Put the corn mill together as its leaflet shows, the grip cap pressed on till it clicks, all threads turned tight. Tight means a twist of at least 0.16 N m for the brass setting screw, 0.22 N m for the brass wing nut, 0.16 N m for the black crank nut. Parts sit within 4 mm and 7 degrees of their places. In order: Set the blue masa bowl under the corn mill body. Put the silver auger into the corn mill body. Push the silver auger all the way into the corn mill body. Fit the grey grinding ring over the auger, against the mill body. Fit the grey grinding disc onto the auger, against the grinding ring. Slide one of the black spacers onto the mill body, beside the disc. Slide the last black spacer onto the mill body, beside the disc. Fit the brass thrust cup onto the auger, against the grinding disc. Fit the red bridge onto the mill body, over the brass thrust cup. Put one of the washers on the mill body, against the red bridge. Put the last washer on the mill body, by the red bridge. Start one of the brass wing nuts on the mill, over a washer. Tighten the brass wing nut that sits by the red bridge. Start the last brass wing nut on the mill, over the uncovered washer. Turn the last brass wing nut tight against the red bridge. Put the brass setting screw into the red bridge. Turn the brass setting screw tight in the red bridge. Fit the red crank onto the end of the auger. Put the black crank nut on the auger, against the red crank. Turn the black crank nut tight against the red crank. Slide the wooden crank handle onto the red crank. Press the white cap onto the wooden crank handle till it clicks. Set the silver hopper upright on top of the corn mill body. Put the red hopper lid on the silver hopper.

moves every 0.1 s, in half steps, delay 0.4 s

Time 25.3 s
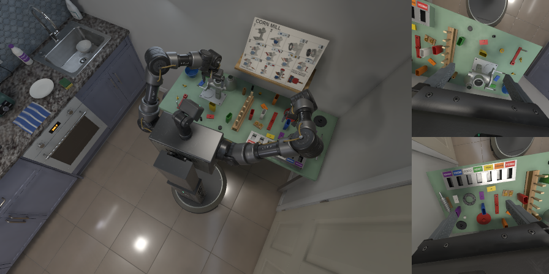C568 R610789378500600500408500540110e589710318 L496778446500600500408500540110e432692416

hold
L488510519499490496500
L471528550497476491500
L456542572492466485500e443526587
L451548579490464484500e433536598
L449552578490462484500e426546600
L451552573492462485500e429550589
L453552569492462487500e424558585
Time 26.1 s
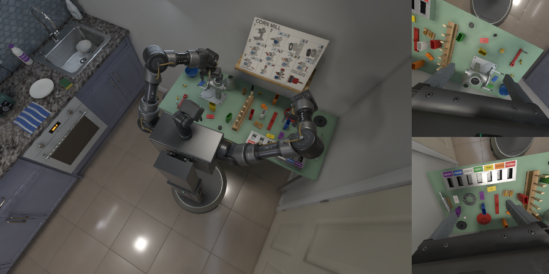C568 R610789377500600500409500540110e589710318 L493781451504600499405504530110e429693421

L453552567492464487500e427562577
L453554569490464486500e424572574
L450556570488464486482e424574566
L448558569486464485500e427574556
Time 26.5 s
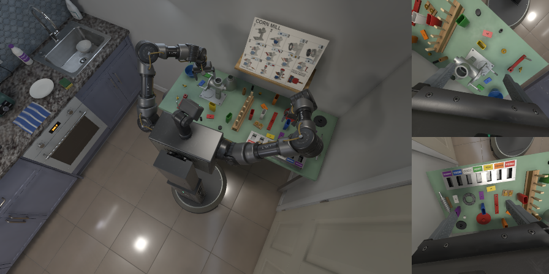C568 R610789378500600500408500540110e589710318 L483792467516599495401516504110e415702440

L451558566486464485460e431572545
L452558564485462487500e435576540
L452558564485464487460
L452558564485466487500e440578529
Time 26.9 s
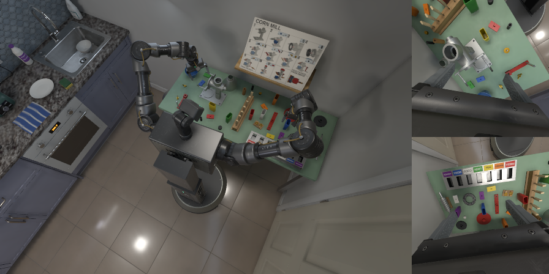C568 R610789378500600500409500540110e589710318 L473803481527596492406525477110e400716456

L451560566484466484468e443582526
L451560566483466486500e451578520
L451562566482466486500
L452562564482466486500
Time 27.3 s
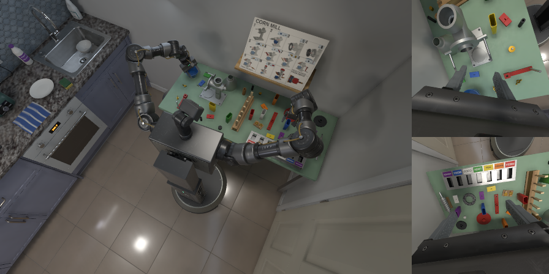C568 R610789378500600500408500540110e589710318 L464815494539592490418530452053e387731464

L454560563482466486500
L454562563480468485500
L454564565478468484500
L454566565478470484500
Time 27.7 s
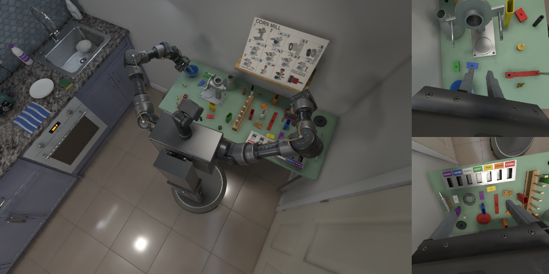C568 R610789378500600500408500540110e589710318 L454827508550586489435529430028e377747469

L456568566478470484500
L473570558479472487500
L495574547481476488500
L510558528486484491500
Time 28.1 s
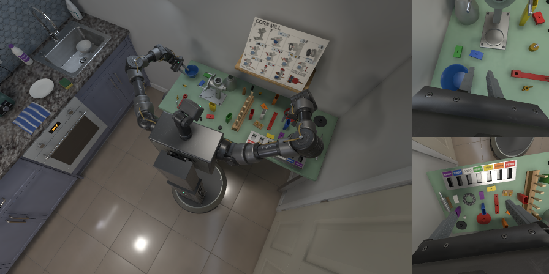C568 R610789378500600500408500540110e589710318 L444840521561579489455523413028e373761471

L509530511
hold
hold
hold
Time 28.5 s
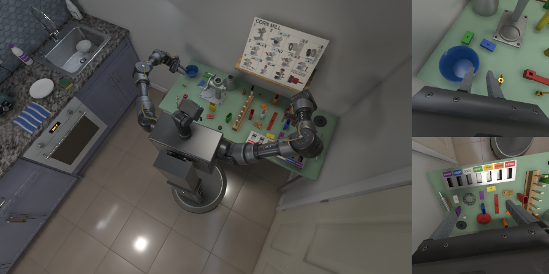C568 R610789378500600500408500540110e589710318 L440853531569572490472513405028e379778474

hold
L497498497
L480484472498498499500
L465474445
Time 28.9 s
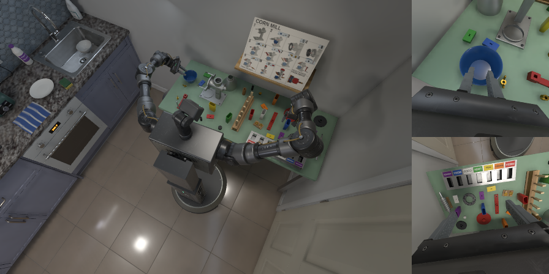C568 R610789378500600500408500540110e589710319 L441856533570570490475511404028e382782474

L473490433
L497516438503502499500
L510522463
R503502503
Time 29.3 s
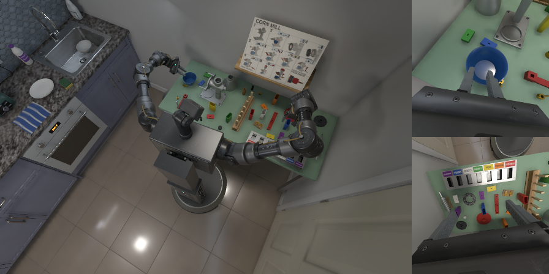C568 R611789378500600500408500540110e589710318 L439855530570570490476510403028e379781473

hold
hold
hold
hold
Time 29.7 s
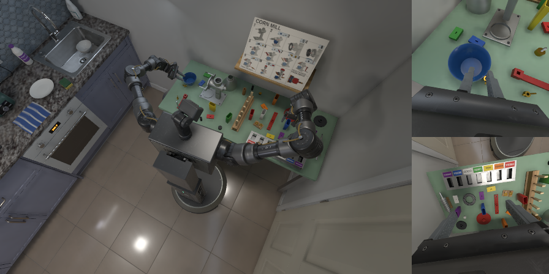C568 R610789378500600500408500540110e589710318 L437857519571570491476512404028e365779469

L495484496499512502500
L490470493499522504500
L482470490499528502500
L476490488500528500500
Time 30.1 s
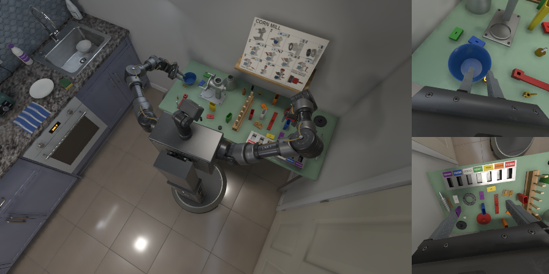C568 R610789378500600500408500540110e589710318 L437857519571570490475511404028e365779469

L485514489500524500500
L499532491500520500500
L506528494
hold
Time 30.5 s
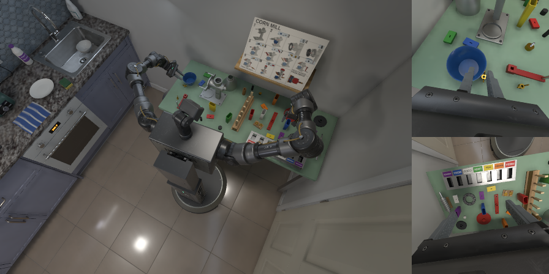C568 R610789378500600500408500540110e589710318 L435852518568571480461511408028e368775470

hold
hold
hold
hold
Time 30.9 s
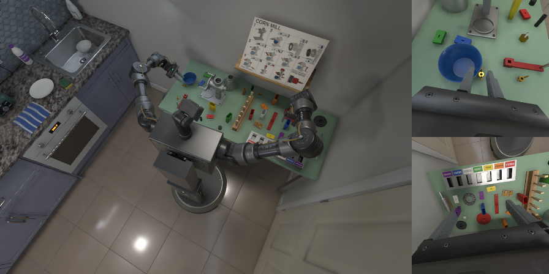C568 R610789378500600500408500540110e589710318 L434857517565571472451511413028e375776472

L514518494
L527534488501500498500
L537544483
L537540484
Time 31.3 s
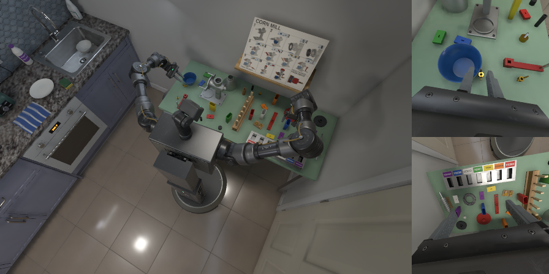C568 R610789378500600500408500540110e589710318 L434856516565571473451511413028e375776472

L527526488
L512512495
L503502499500500500500
hold
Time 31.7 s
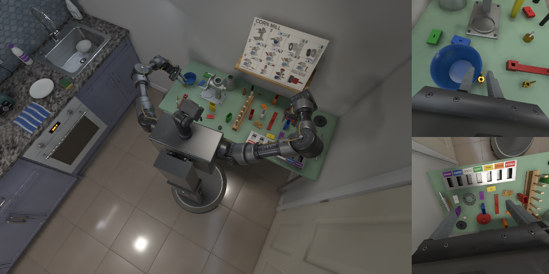C568 R610789378500600500408500540110e589710318 L439863514566570472451511413028e376780473

hold
L499500502500500500472
hold
L500500500
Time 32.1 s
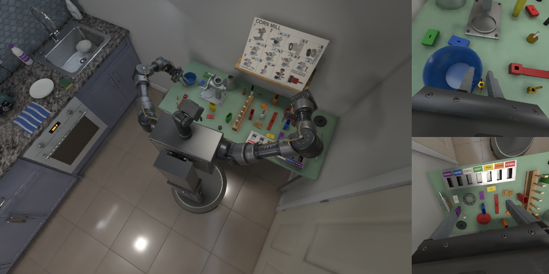C568 R610789378500600500408500540110e589710318 L442866513566570472451511413028e378783473

hold
hold
hold
L500488500
L500470500
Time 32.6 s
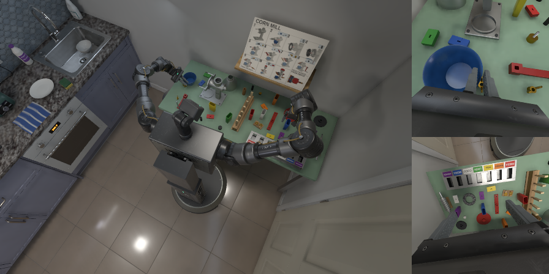C568 R610789378500600500408500540110e589710318 L442866513566570472451511413009e378783473

L500464500
L500476500
hold
L500498500
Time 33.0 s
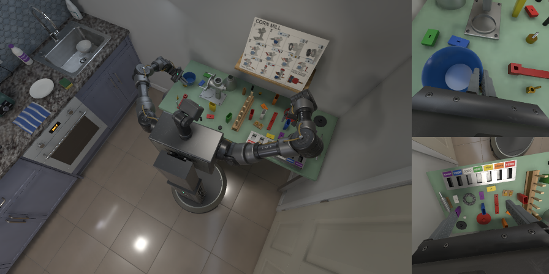C568 R610789378500600500408500540110e589710318 L442865513565570472451511413007e378782473

hold
L503494497503502499500
L519474485504512499500
L539452471504522501500
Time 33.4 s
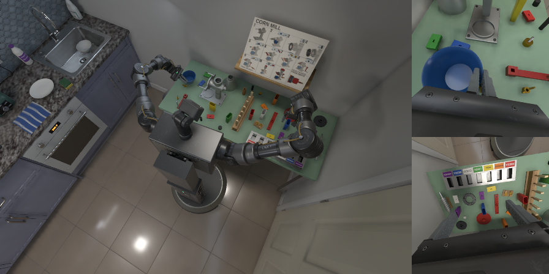C568 R610789378500600500408500540110e589710318 L442861513565570472451511413007e376779473

L562454453504530501500
L573472442504532501500
L578488433502532501500
L577494432500532500500
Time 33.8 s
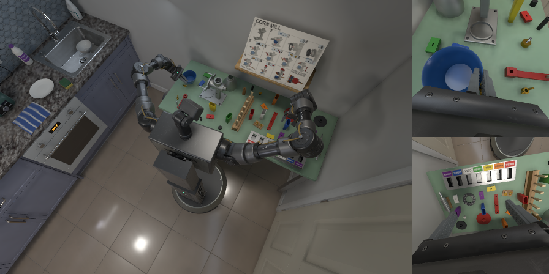C568 R610789378500600500408500540110e589710318 L444858511564571470447512416007e377778473

L575502432499530497500
L574508434497530497500
L567526442497526497500
L555540453497522497500
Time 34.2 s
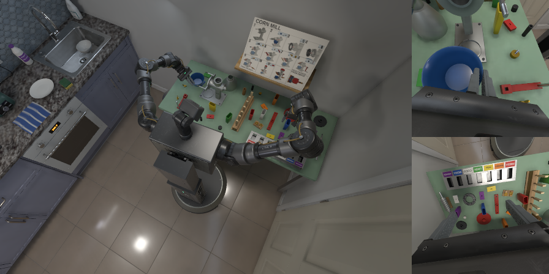C568 R610789378500600500409500540110e589710318 L459853499555572458430513430007e386771475

L532534473496512499500
hold
L498500499501500498500
hold
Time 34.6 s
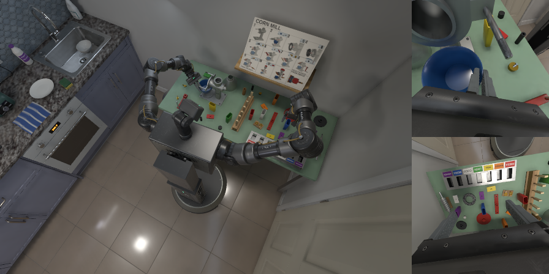C568 R610789378500600500408500540110e589710318 L473856486546570446417512445007e400772476

hold
L499504502501502498500
L497510503
L497514503
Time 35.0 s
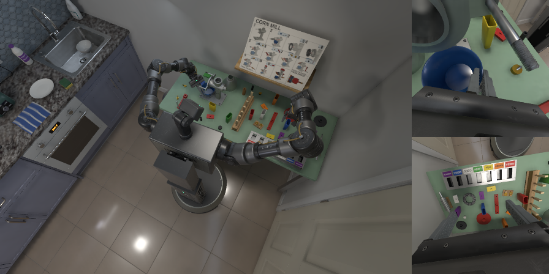C568 R610789378500600500408500540110e589710318 L475860484545569444416512448007e405775476

L497512501
L498512499
L498512499
hold
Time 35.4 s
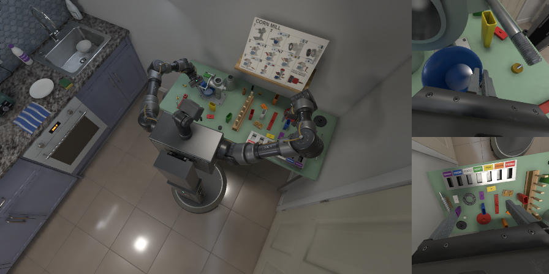C568 R610789378500600500408500540110e589710318 L475861484545569443415513449007e405776476

hold
hold
hold
hold
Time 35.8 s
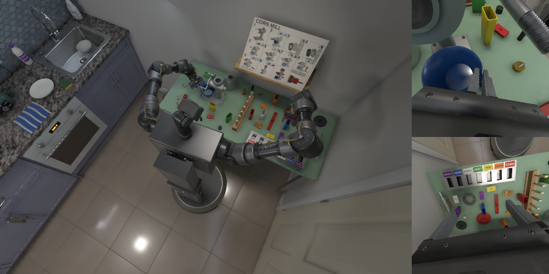C568 R610789378500600500408500540110e589710318 L475864484545569443415513449007e406778476

R483506507509500511500 L500500500500500500511
R467514517517500525500 L497496503
R460518521521500532500 L487482515
R460518521521500532500 L476464528
R460516521521500532500 L469452536
R457514522522500530500 L462448532
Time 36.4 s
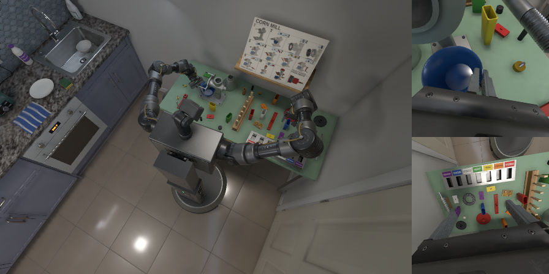C568 R609789378498600502409497540110e590711317 L475864484545569443415513449009e406778476

R457514522522500530500 L453444504
R457516522521500532500 L443444467
R460514521523500533500 L441452437
R460512519523500533500 L446462421
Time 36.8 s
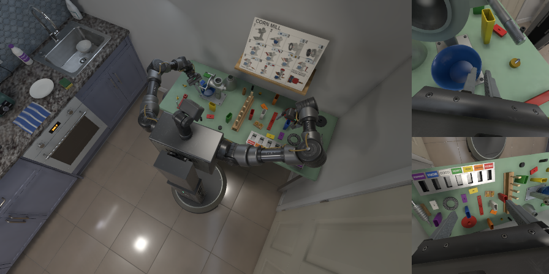C568 R601793383476596516412471538110e597722310 L471858489545569443415513449018e405774476

R460512519522500530500 L450472413
R460512521521500532500 L454476409
R462514521521500532500 L454478407
R462514519521500532500 L454478407
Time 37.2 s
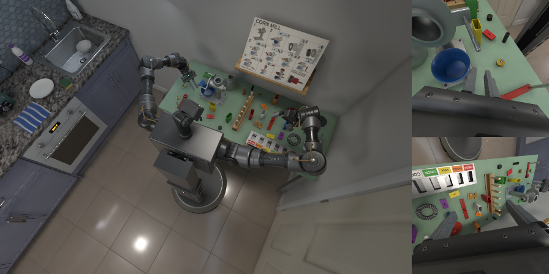C568 R593796387456585530421448532110e604737303 L461847485545569444415513448018e391764475

R462512519522500530500 L457478406e420508468
R462510519522500530500 L459480413e424518467
R462510519522500530500 L472488443
R464510520521500532500
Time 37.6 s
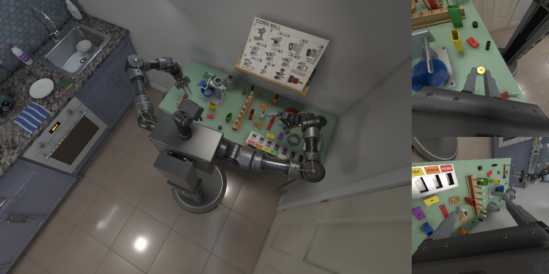C568 R585799391439567542435427522110e609758298 L451842467545569444415513448018e372759470

R466512521521500532500
R469510517520500530500
R478506510513500519500
hold
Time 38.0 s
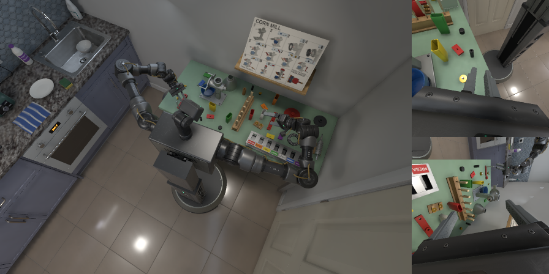C568 R577801395427546551452413510110e610785299 L443838451545569444415513448018e357761464

hold
hold
hold
hold
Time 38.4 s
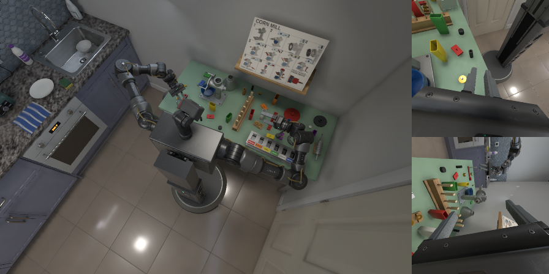C568 R571803399420524555470405498110e606806301 L443838451545569443415513449018e358761464

B499500499
B495500493
B486500480
B475501464
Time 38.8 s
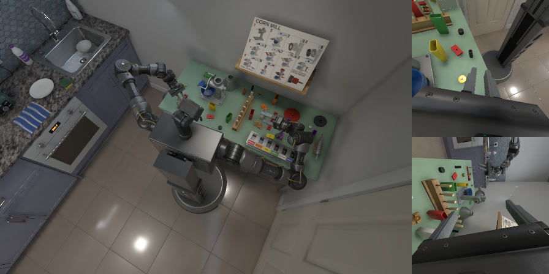C568 R571803399420524556470405497110e606806301 L443838451545569443415513449018e358761464

R501498490 B465502450
L501496490 B457502439
B450503432
R496498499500502500500 B445504425
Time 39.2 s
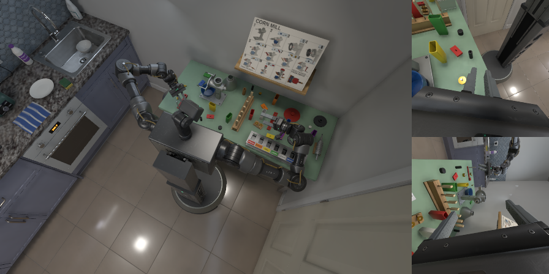C568 R571803395421524557470405499110e604806295 L444839450544569442414513450018e359761464

R496498499 L497500501 B444504421
B445504423
B446504427
B450503432
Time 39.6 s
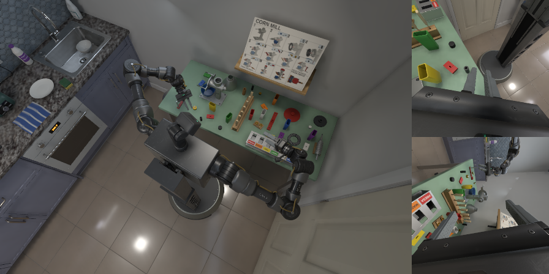C568 R571803360432524569470405503110e587806257 L455838434534569436407513465018e373761463

B457502442
B466502453
R501500509 B475501465
B486501481
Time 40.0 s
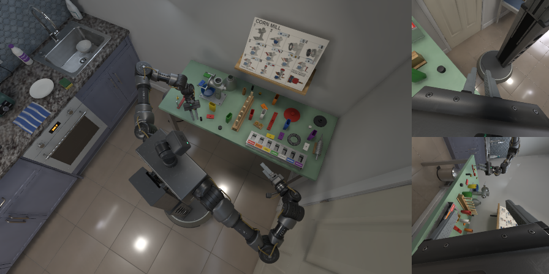C568 R561803313450524583471405510110e554807209 L465838412519569430402513487018e392761458

R504502508 L503502505 B497501492
R504502508500498500500 L500502506 B508500489
B518500477
L504502501 B528500463
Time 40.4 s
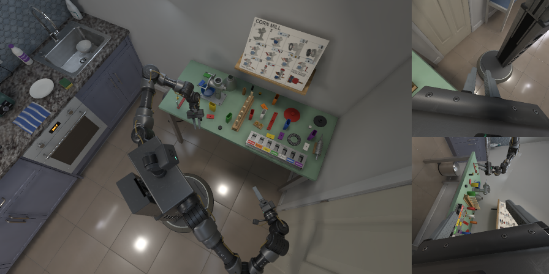C568 R548802284462524589473405514110e527807183 L467838396509569428401513501018e402761453

B537499451
R506502496 L507500498 B545498439
B552497430
L504500499 B557496426
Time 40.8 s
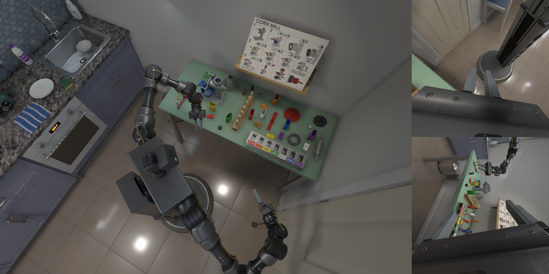C568 R549802282464524590473405514110e525806181 L472838396506569428401513504018e409761455

B561496421
R501500498500502500500 B564495417
B566495415
B564495417
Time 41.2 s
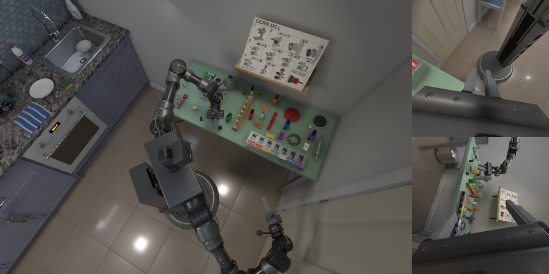C568 R561802270479524595476405518110e521806174 L502838395495569428403513519018e449761463

B562495421
B557496427
B553496434
B545497444
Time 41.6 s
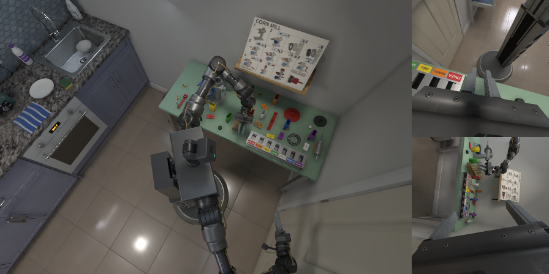C568 R573802253499524597480405523110e513807166 L540838387481569430409513538018e509761463

B537498453
R497500501 B528498466
R494498504 B519499478
R496498505500498500500 L494498504 B508499491
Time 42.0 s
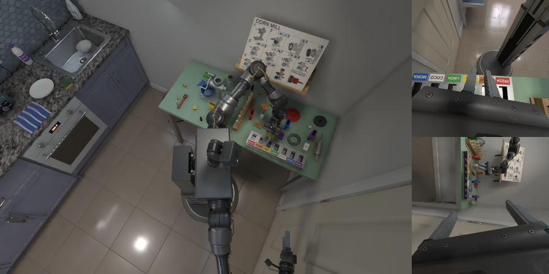C568 R583803229522524595487405527110e505807160 L583838367464569437420513559018e564761451

hold
hold
hold
hold
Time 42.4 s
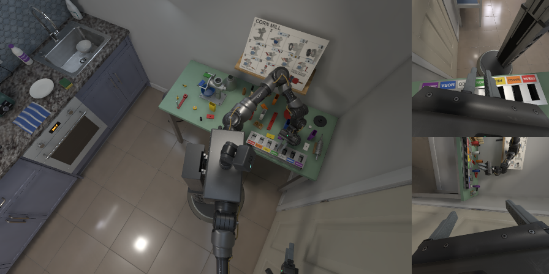C568 R586803217533524592490405528110e500807158 L601838354457569442428512568018e591761440

hold
hold
hold
L497500501
